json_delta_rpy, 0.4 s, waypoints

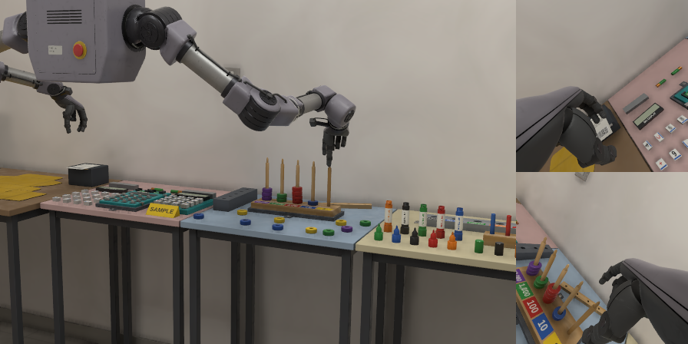R 549 -514 201, 19 14 -97, 87 43 23, 54, tips 15 0 124, 25 94 125, 5 43 75, -11 40 66, -27 38 59. L 439 462 244, 0 0 -100, -100 0 0, 48, tips 15 -15 124, 23 -78 125, 5 -78 125, -11 -40 66, -27 -38 59. Base. Camera -1507 -1339 526, 87 46 -17, 47 -88 1

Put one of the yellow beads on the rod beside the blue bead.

{"right": {"position": {"x": -76.1, "y": 12.0, "z": -27.5}, "rotation": {"roll": 3.5, "pitch": 9.2, "yaw": -9.3}, "grip": 0.34, "thumb": {"thumb_x": 0.0, "thumb_y": 12.7, "thumb_z": 0.0}, "index": {"index_x": -1.3, "index_y": -14.3, "index_z": 0.0}, "middle": {"middle_x": 0.0, "middle_y": 0.1, "middle_z": 0.4}, "ring": {"ring_x": -0.3, "ring_y": 0.0, "ring_z": -0.2}, "little": {"little_x": -0.1, "little_y": 0.0, "little_z": 0.1}}, "left": {"position": {"x": -0.4, "y": 0.0, "z": -0.1}, "rotation": {"roll": -0.1, "pitch": 0.3, "yaw": 0.4}, "thumb": {"thumb_x": 0.4, "thumb_y": 0.2, "thumb_z": 0.0}, "middle": {"middle_x": 0.0, "middle_y": 0.2, "middle_z": 0.1}, "ring": {"ring_x": -0.1, "ring_y": 0.0, "ring_z": 0.1}, "little": {"little_x": -0.1, "little_y": 0.0, "little_z": 0.1}}, "base": {"forward": -0.1, "left": 0.0, "turn_left": 0.0}}
